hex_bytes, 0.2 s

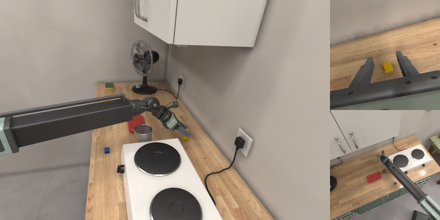R 155 552 807, 75 64 18, 24 -1 -97, 54. Camera 610, 4 48 88, 100 -8 0

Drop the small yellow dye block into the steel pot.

77D7FF8688018027FC818
